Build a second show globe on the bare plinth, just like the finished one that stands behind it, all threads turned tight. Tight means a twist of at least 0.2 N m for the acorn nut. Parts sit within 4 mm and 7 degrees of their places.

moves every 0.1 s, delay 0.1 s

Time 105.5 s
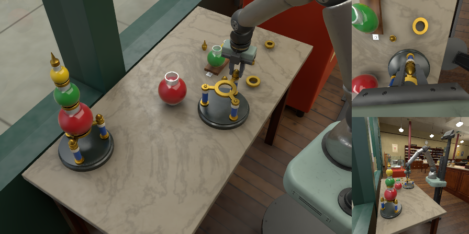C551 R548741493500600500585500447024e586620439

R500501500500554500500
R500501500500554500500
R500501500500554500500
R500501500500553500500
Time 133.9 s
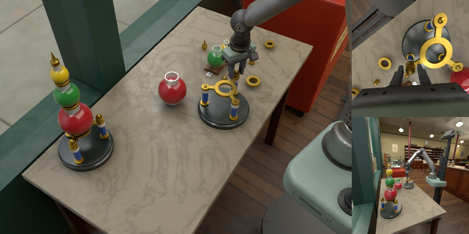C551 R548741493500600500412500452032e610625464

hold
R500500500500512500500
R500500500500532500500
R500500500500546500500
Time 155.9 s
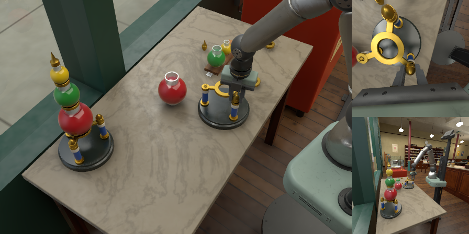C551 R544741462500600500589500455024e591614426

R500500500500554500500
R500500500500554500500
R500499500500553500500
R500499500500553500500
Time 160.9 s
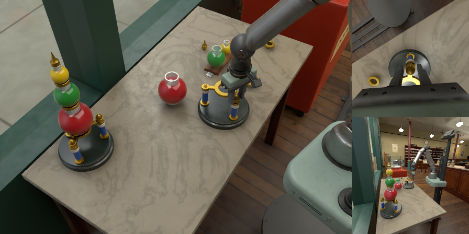C551 R544741462501600500419500442034e604616447

R500501500
hold
R500500500500500501500
R500500500500500501466
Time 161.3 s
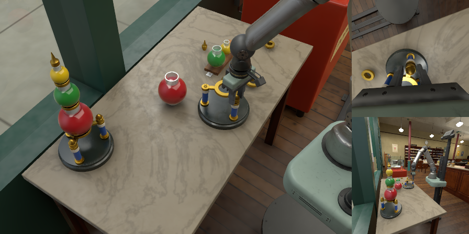C551 R544741462500600500426500433034e605617449

R500500500500500500500
hold
hold
R500500500500509500500
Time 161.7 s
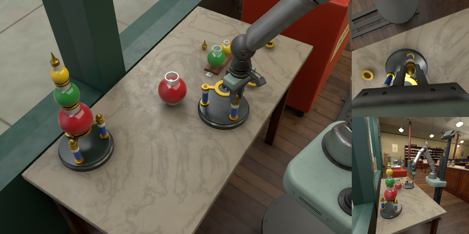C551 R544741462500600500426500433024e605617449

R500500500500530500500
R500500500500547500500
R500500500500553500500
R500500500500554500500
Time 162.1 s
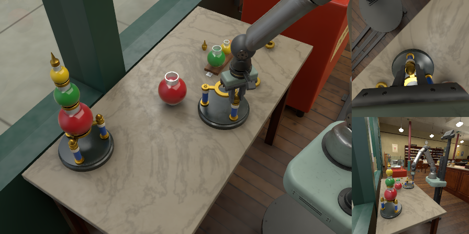C551 R544741462500600500403500477024e603616445

R500500500500554500500
R500500500500554500500
R500500500500554500500
R500500500500554500500
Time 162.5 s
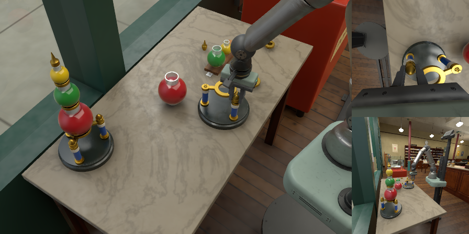C551 R544741462500600500417500556024e600614440

R500500500500554500500
R500500500500554500500
R500499500500554500500
R500499500500554500500
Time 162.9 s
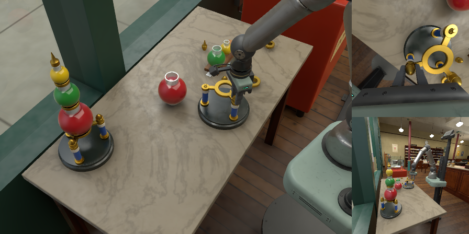C551 R544741462500600500486500599024e597614436

R500499500500554500500
R500499500500554500500
R500499500500554500500
R500499500500554500500
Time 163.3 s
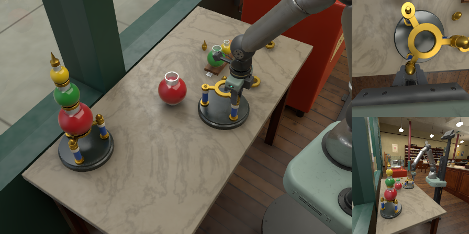C551 R544741462500600500563500577024e595614432

R500499500500554500500
R500499500500554500500
R500499500500554500500
R500499501500554500500
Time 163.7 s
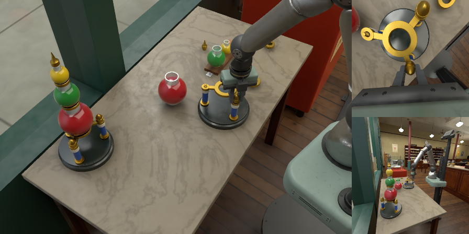C551 R544741462500600500600500505024e592614428

R500499501500554500500
R500499500500554500500
R500499500500554500500
R500499500500554500500
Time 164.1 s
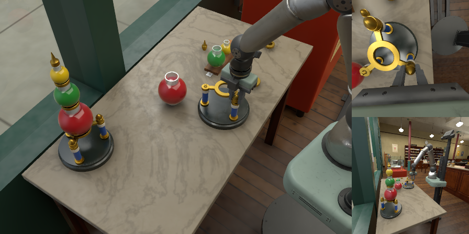C551 R544741462500600500572500430024e589614424

R500499500500554500500
R500499500500554500500
R500499500500554500500
R500499500500545500500
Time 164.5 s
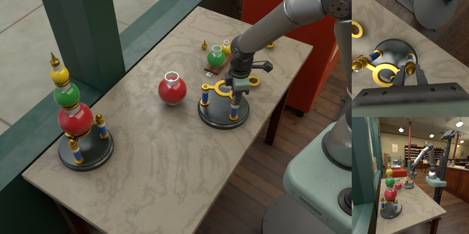C551 R544741462500600500497500400024e586614420

R500499500500524500500
hold
hold
R500499500500500500510
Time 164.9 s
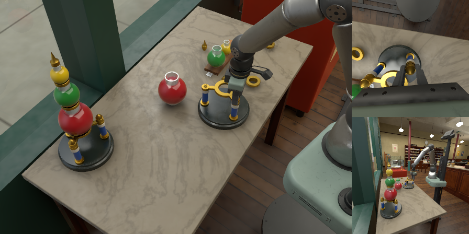C551 R544741462500600500466500406024e585615417

hold
hold
hold
R501500500500498499500
R501500500500482500500
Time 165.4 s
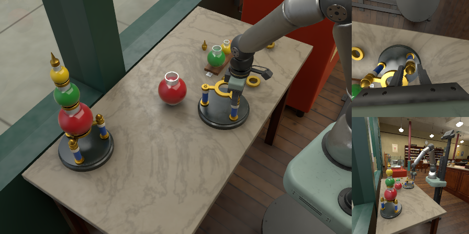C551 R544741462500600500466500406034e585615417

R500500500500461500500
R500500500500450500500
R499500500500447500500
R500500500500447500500
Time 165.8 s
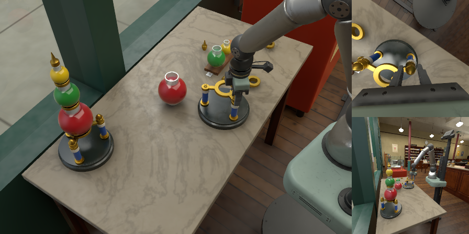C551 R544741462500600500515500401034e587614420

R500500500500447500500
R500500500500448500500
R500500500500448500500
R500500500500447500500
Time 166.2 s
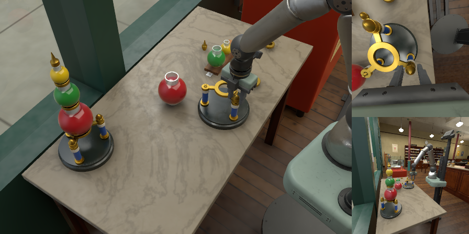C551 R544741462500600500582500442034e590614424

R500500500500447500500
R500500500499448500500
R500500500499448500500
R500500500500447500500
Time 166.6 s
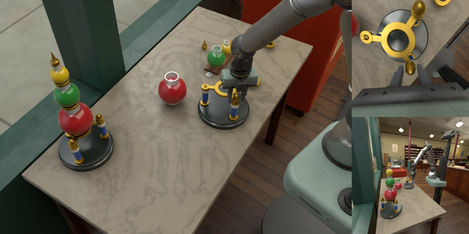C551 R544741462500600500598500519034e592614428

R500499500501447500500
R500500500500447500500
R500500500500448500500
R500500500500448500500
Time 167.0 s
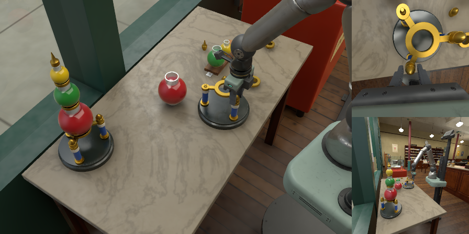C551 R544741462500600500554500584034e595614432

R500500500500447500500
R500500500500447500500
R500500500500447500500
R500500500500448500500
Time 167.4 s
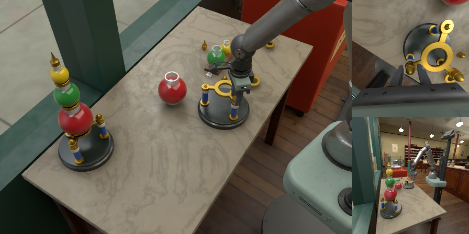C551 R544741462500600500476500597034e597614436

R500500500500448500500
R500500500500447500500
R500500500500447500500
R500500500500448500500
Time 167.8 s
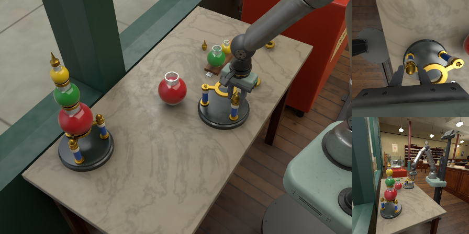C551 R544741462500600500413500550034e600615440

R500500500500448500500
R500500500500447500500
R500500500500448500500
R500501500500459500500
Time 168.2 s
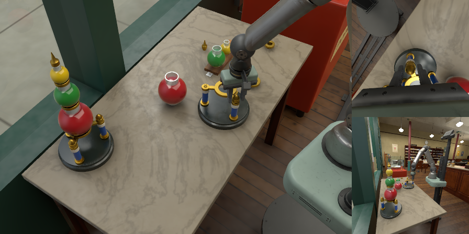C551 R544741462500600500404500472034e603616445

R500501500500474500500
R500501500500487500500
hold
hold
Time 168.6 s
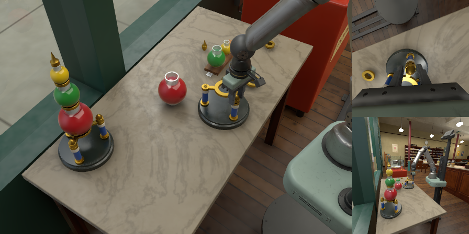C551 R544741462501600500426501433034e605617449

R500500500500500501466
hold
hold
hold
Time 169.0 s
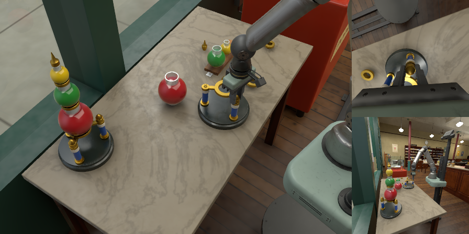C551 R544742462500600500426500433024e605617449

R500500500500502500500
R500500500500519500500
R500500500500540500500
R500500500500551500500
R500500500500554500500
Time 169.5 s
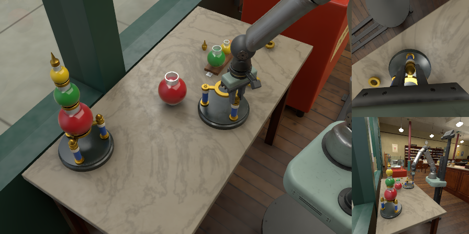C551 R544742462500600500409500458024e604616446

R500500500500554500500
R500500500500554500500
R500500500500554500500
R500500500500554500500
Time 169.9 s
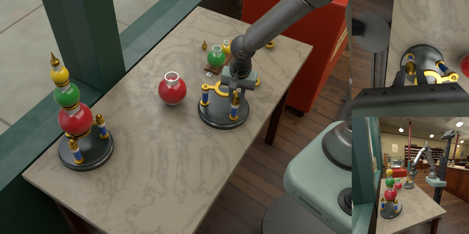C551 R544742462500600500408500539024e600615441

R500500500500554500500
R500499500500554500500
R500499500500554500500
R500499500500554500500
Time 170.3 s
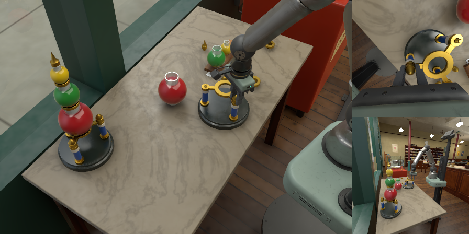C551 R544742462500600500466500594024e597614436

R500499500500554500500
R500499500500554500500
R500499500500554500500
R500499500500554500500
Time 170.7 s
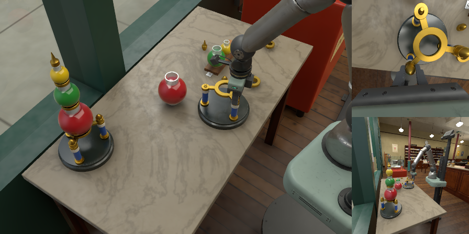C551 R544742462500600500546500589024e595614432

R500499500500554500500
R500499501500554500500
R500499501500554500500
R500499501500554500500
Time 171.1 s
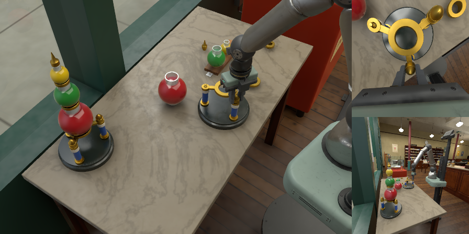C551 R544742462500600500597500526024e592614428

R500499501500554500500
R500499501500554500500
R500499501500554500500
R500499501500554500500
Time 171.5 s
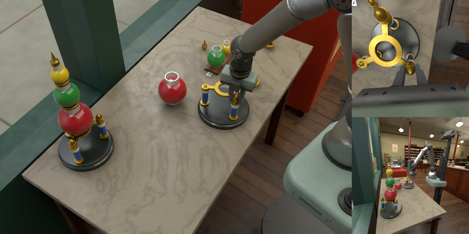C551 R544742462500600500584500446024e589614425

R500499501500554500500
R500499500500554499500
R500499500500554499500
R500499500500552500500
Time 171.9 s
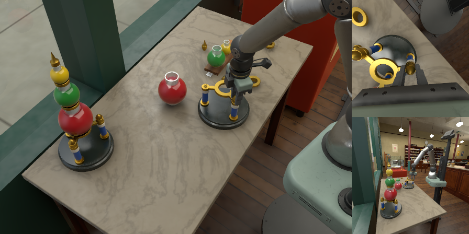C551 R544742462500600500517500401024e586615420

R500499500500535500500
R500499500500514500500
hold
hold
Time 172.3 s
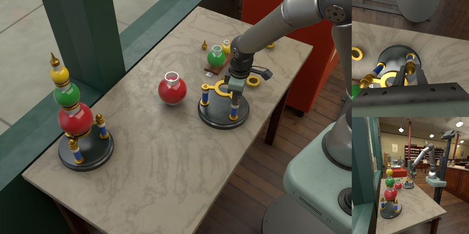C551 R544742462500600500466500406024e584615417

R500499500500500500510
hold
hold
hold
